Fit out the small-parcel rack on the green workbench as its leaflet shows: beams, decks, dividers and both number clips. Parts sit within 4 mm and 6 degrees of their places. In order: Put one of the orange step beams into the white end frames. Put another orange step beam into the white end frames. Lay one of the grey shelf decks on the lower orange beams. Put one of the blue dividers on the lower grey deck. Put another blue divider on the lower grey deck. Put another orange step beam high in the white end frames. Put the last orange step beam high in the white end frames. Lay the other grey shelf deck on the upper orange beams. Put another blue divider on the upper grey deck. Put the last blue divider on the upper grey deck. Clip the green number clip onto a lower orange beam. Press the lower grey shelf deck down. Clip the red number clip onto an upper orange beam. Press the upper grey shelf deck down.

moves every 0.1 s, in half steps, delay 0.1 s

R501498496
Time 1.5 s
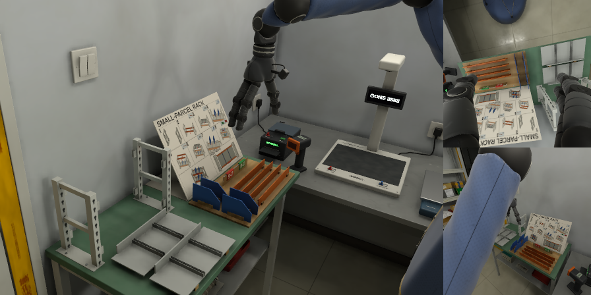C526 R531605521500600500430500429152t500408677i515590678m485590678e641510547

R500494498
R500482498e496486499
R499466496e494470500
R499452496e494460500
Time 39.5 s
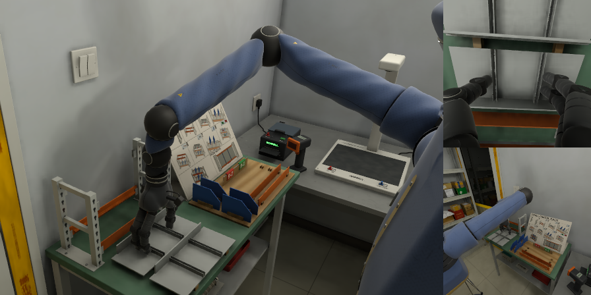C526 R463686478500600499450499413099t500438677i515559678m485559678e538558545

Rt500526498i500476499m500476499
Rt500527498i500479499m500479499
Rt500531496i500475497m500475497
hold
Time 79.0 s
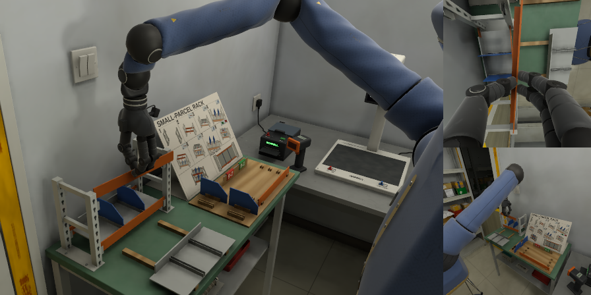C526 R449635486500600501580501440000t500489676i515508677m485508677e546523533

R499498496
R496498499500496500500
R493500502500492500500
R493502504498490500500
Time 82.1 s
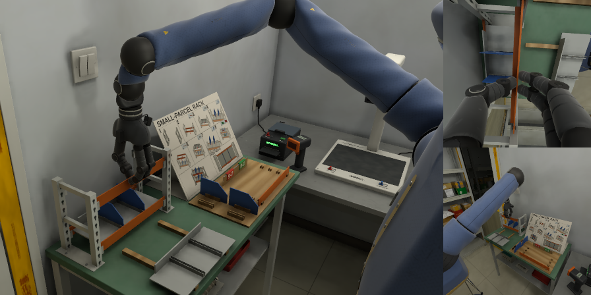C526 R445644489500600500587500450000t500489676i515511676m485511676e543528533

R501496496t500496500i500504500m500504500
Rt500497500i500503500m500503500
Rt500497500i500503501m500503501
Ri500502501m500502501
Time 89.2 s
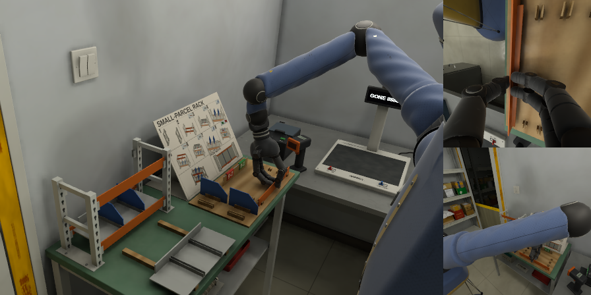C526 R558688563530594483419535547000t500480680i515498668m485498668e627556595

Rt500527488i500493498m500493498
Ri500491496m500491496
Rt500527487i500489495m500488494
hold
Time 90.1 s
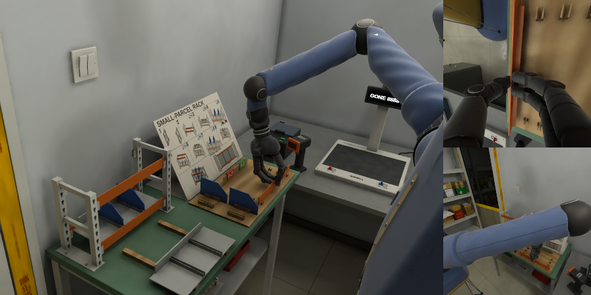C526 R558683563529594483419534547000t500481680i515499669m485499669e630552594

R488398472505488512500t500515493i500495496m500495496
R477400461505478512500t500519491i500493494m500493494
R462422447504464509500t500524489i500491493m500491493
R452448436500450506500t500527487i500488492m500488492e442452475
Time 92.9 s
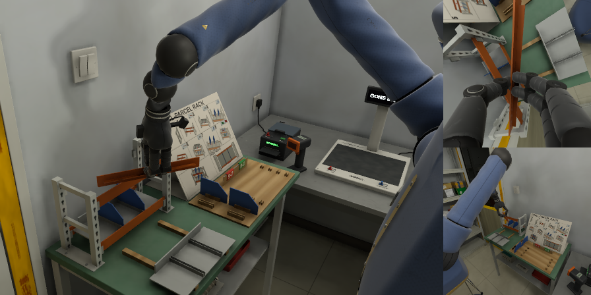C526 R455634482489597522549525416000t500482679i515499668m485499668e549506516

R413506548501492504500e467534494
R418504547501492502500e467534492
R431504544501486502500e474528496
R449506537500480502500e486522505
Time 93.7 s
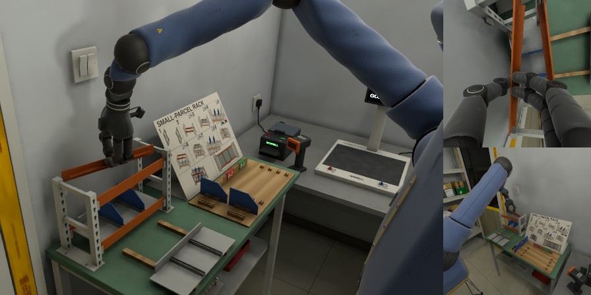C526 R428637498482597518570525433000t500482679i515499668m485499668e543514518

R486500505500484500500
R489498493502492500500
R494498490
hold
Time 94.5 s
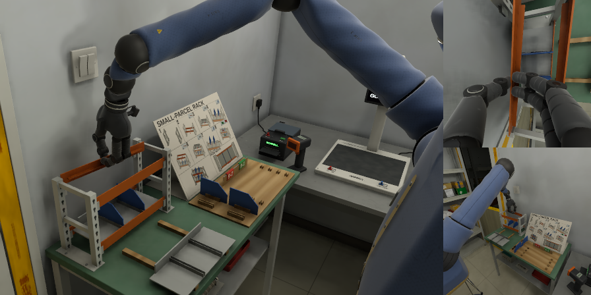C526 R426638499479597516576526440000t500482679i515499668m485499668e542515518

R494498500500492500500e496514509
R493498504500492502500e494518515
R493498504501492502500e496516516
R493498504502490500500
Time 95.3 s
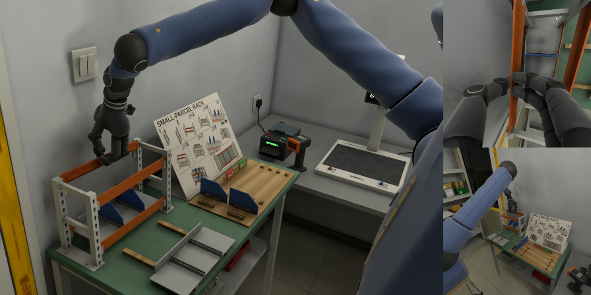C526 R423639502477596514582527450000t500482679i515499668m485499668e542519522

R498504500
R500504498
R500504498
R498504500
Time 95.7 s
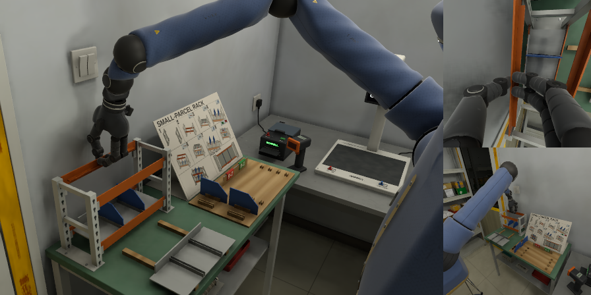C526 R422640502477596513584526452000t500482679i515499668m485499668e542520523

R498504500
R500506498
R503506497
R503506497
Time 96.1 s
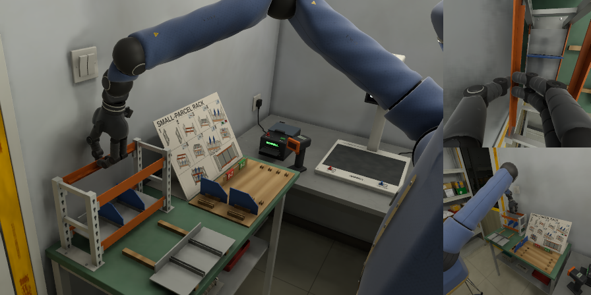C526 R421642503477596513584526452000t500482679i515499668m485499668e541521523

R503508497
R501508496
R501508496
R501508496
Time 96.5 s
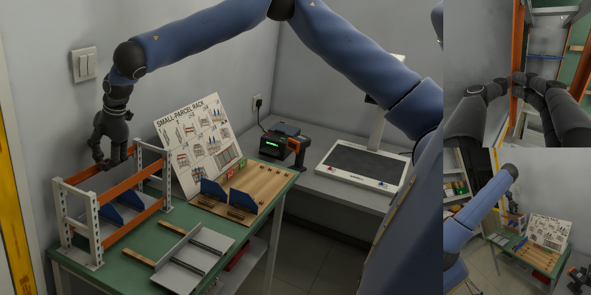C526 R421644503477596513584526452000t500482679i515499668m485499668e540522524

R503508497
R503506497
hold
hold
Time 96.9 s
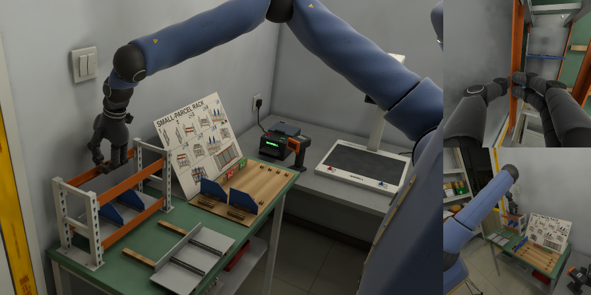C526 R421646503477596513584527452000t500481679i515499668m485499668e540523524

R501498496t500504499i500498500m500498500
R501496496t500501500i500499500m500499500
R503494497t500499500i500501500m500501500
R503492497t500498499i500503500m500503500
R500492498t500498499i500504500m500504500
R500492498t500493498i500510503m500510503
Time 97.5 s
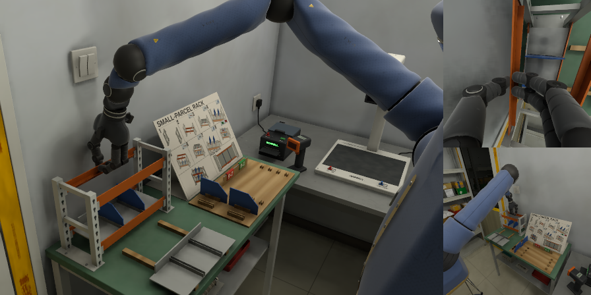C526 R422645503477596513584526452000t500478679i515501668m485501668e540523524

Rt500495498i500514506m500514506
Rt500498499i500514508m500515508
Rt500502499i500512506m500512506
Ri500508504m500508504
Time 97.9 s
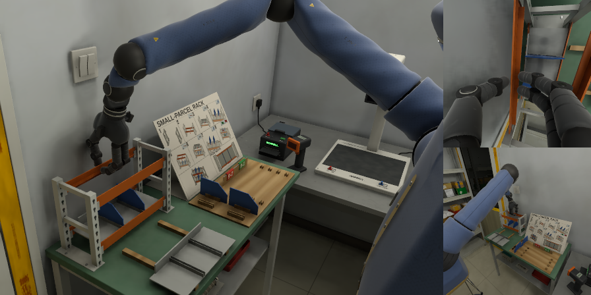C526 R422645503477596513584526452020t500473677i515515675m485516675e540523524

R501494496t500497499i500510502m500509502
R505480495t500488500i500516502m500516502
R511464490t500480500i500522501m500522501
R527450482497500495500t500476500i500526500m500526500
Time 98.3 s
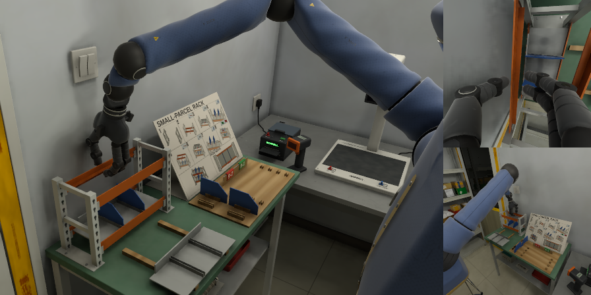C526 R422643503477596513584526452033t500471677i515526678m485526678e541522524

R544444472493502488500t500474500i500528500m500528500e517470492
R563448462489512485500t500473500i500528500m500528500e519472497
R580460454486524482500i500520500m500520500e520482509
R589482452486540484500e518498525
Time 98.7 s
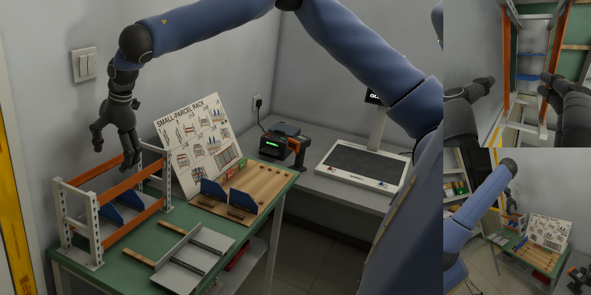C526 R433632496485598508582517446105t500435677i515563679m485563679e548513525

R590502455486554488500e515512537
R590518455488560489500e512524542
R588526454490560489500e508530541
R585538451492562490500e504538542
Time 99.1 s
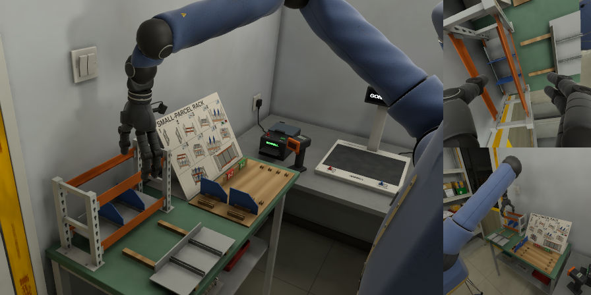C526 R453633486494600503555506417117t500430677i515569678m485569678e552516534

R583548451494562492500e499546543
R581564450495562495500e493554542
R577576449495562497500e488562538
R573584447497562497500e483566533
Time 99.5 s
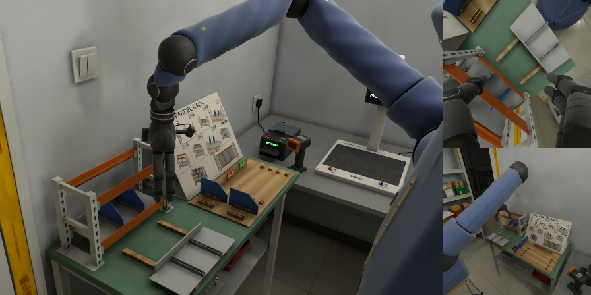C526 R470645476498600501511501401117t500429677i515569678m485569678e552526543

R573586448497562497500e479572528
R569586449496558499500e478572523
R561586456498550500500e477568517
R548584465498540500500e475568510
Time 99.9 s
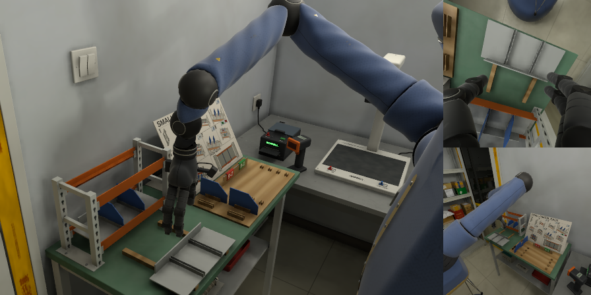C526 R485664466499600499467499406117t500429677i515569678m485569678e547540547

R533576475498528500500e477562509
R518558486498516500500
R508540492
R503518495
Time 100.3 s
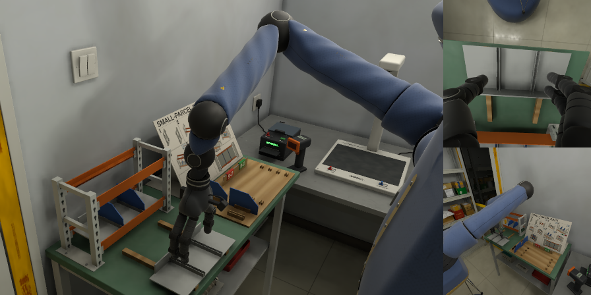C526 R491678462499600499450499413117t500429677i515569678m485569678e543549547

R503504497500500500500
hold
R500498498
hold
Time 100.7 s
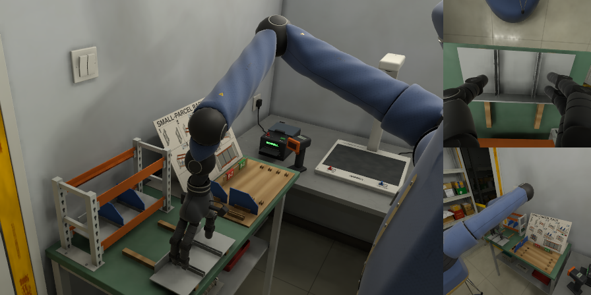C526 R492681461499600499450499413117t500429677i515569678m485569678e543551548

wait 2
R500508498
R501518496
R501524496
R499522498
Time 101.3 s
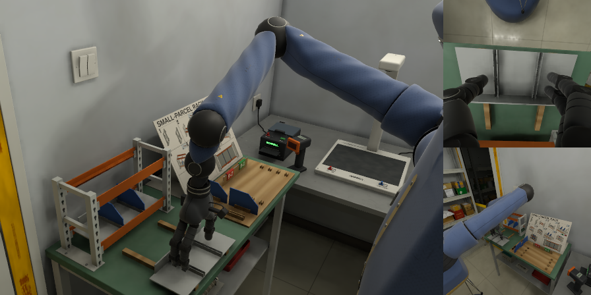C526 R492683461499600499450499413117t500429677i515569678m485569678e542553548

R500512498
hold
hold
hold
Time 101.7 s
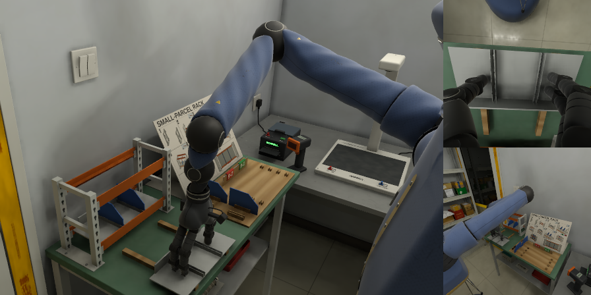C526 R492686461499600499450499413117t500429677i515569678m485569678e541555548

Rt500507500i500497500m500497500
Rt500515500i500489500m500489500
Rt500513500
Rt500508500i500489500m500489500
Rt500497500i500499500m500499500
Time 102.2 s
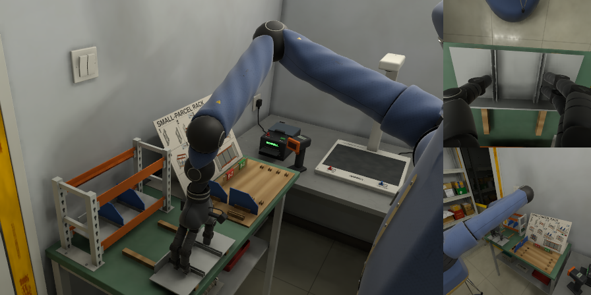C526 R492686461499600499450499413099t500440677i515561678m485561678e541555547

Rt500509500i500491500m500491500
Rt500522499i500483500m500483500
Rt500526498i500481499m500481499
Rt500529497i500476498m500476498
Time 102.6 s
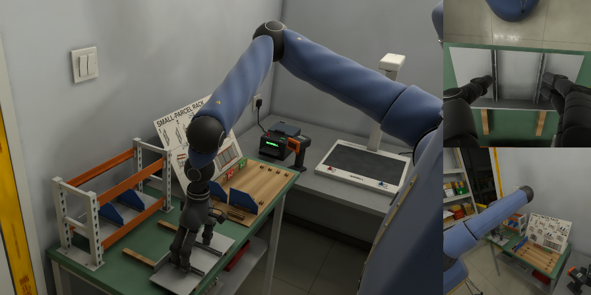C526 R492686461499600499450499413096t500440677i515559678m485559678e541555547

Rt500530497i500475498m500475498
hold
R500500498i500476498m500476498
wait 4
R500498498
R500484498
R498466500e512476503
R488444505501500502500
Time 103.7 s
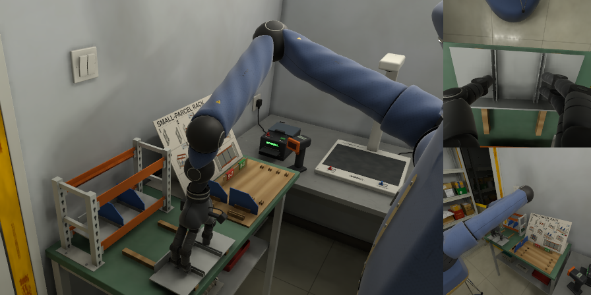C526 R492685461500600499450499413095t500440677i515558678m485558678e541555547

R477424511
R465408518503500505500
R457400524503500505500e529438499
R454396525503500505500e529436493
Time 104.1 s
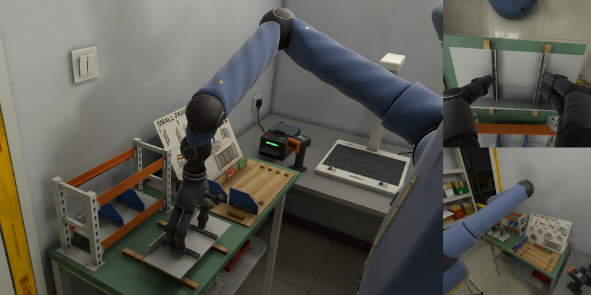C526 R487670464497600500450499413095t500440677i515558678m485558678e545544548

R453392523505500505500e527438490
R453394523505500505500e526442488
R450396526505500505500e525440484
R445412529505500505500e524426469
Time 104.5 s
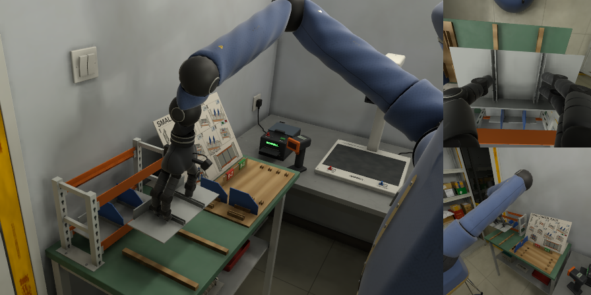C526 R476648470493600502450498413095t500440677i515558678m485558678e552530545

R438432534503500505500e515438465
R421460542503500505500e494476474
R409484551e476506480
R401496555e467518477
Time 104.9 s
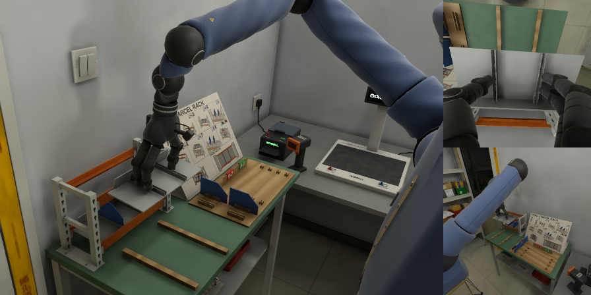C526 R459633480490599504450499413095t500440677i515558678m485558678e553519538

R401500555503500505500e463522474
R409500549e463522474
R424498540e465522475
R443500531e472520479
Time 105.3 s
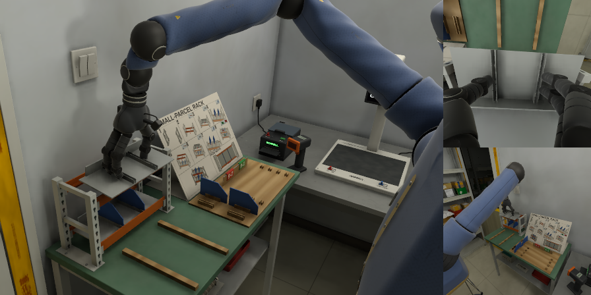C526 R441633491489599505450498413095t500440677i515558678m485558678e547522533

R460506521503500505500
R479514509
R494518500
R500514498
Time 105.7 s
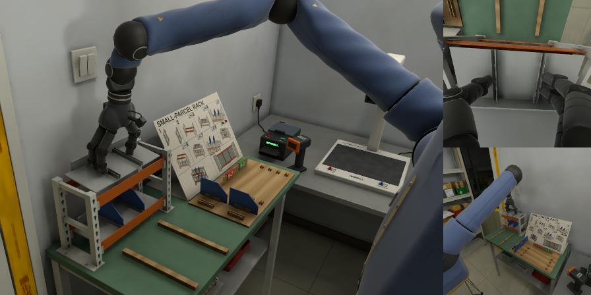C526 R431635497488599505451498413095t500440677i515558678m485558678e543525530

hold
hold
hold
hold
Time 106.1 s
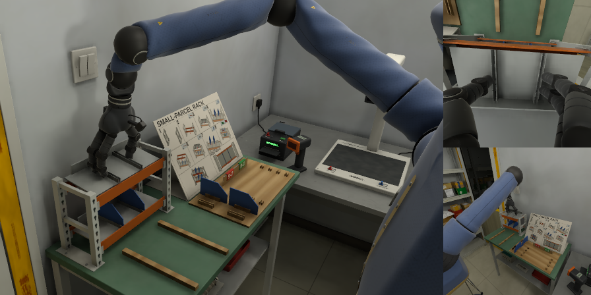C526 R431637497487599506450499413095t500440677i515558678m485558678e543526530

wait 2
R503498497
R503500495502502499500
R504502493
R504506493502500500500
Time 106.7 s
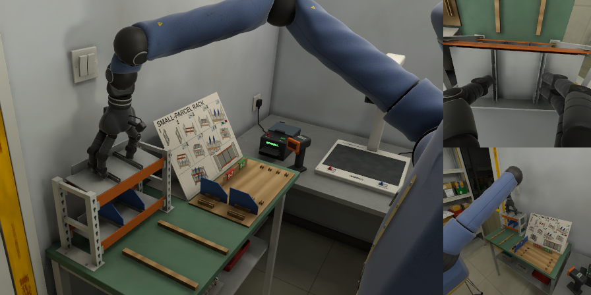C526 R431638496488599507450499414095t500440677i515558678m485558678e542526530

R503508497
R503504497
R506500493
R505500495497500495500
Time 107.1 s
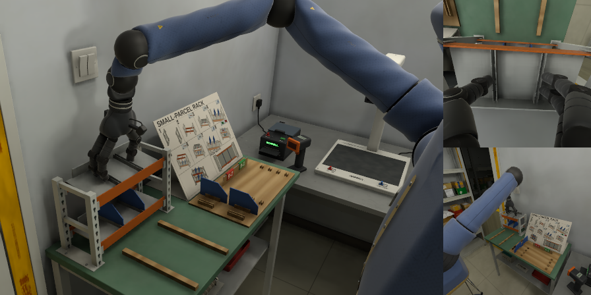C526 R432640496487599507450500413095t500440677i515558678m485558678e542527530

R500504498495500488500
R496510499492500483500
R496510499491500485500
R498506500495500488500
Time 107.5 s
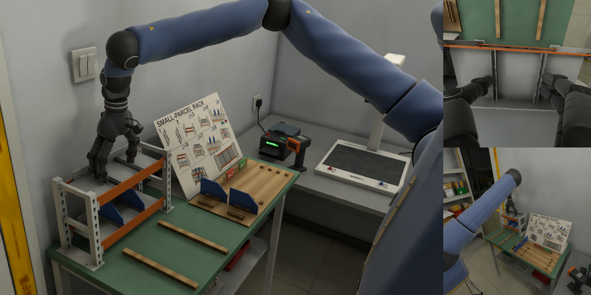C526 R432642496497600501450500413095t500440677i515558678m485558678e538530527

hold
hold
R500498498500500500500
hold
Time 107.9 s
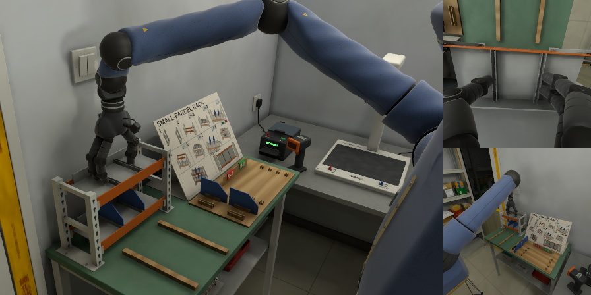C526 R431642496499600500450500413095t500440677i515558678m485558678e537531526

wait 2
Rt500527497i500479499m500479499
Rt500512500i500490500m500490500
Rt500499500i500501500m500501500
Rt500498500i500502500m500502500
Rt500498500i500503500m500503500
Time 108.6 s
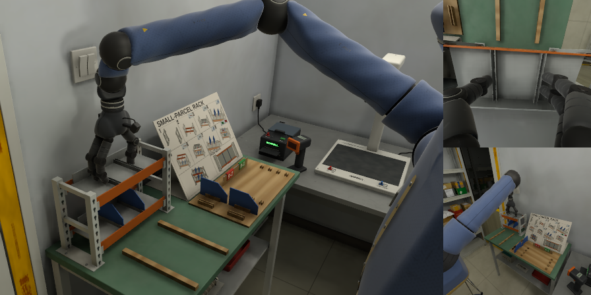C526 R431642496499600500450500413099t500438677i515560678m485560678e536531526

Rt500497500i500504500m500504500
Rt500493500i500507500m500507500
Rt500494500i500505500m500505500
Rt500497500i500504500
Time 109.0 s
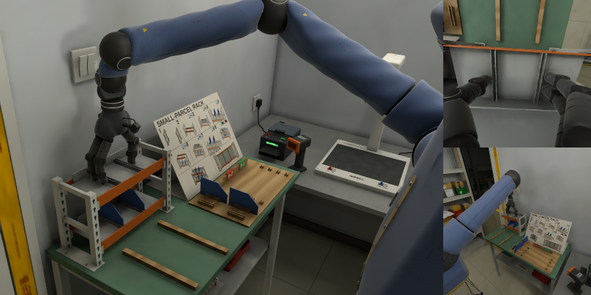C526 R431642496500600500450500413109t500433677i515565678m485565678e536531526

Ri500501500
hold
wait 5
R501480496t500506500i500494500m500494500
R503462497t500513500i500488500m500488500e503480488
